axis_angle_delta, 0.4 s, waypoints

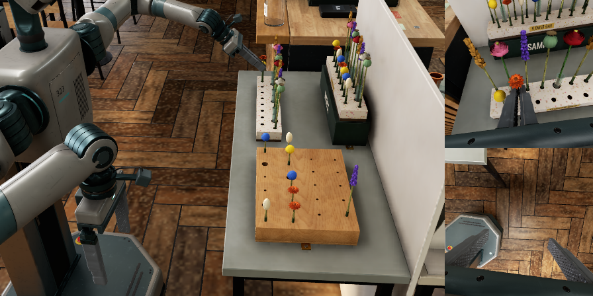R 378 -422 187, 0 0 -100, 0 -100 0, 128. L 582 593 118, 74 7 -67, 9 -100 0, 6. Base. Camera 715 -1048 926, -14 80 -58, 99 16 -1

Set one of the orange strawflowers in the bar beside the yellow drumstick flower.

right position: 0.0 0.0 0.0; rotation: 0.22 -0.97 0.07 0.1
left position: 0.0 0.0 -0.7; rotation: 0.55 -0.11 0.82 0.2; gripper: 0.7
base: 0.0 0.0 0.0
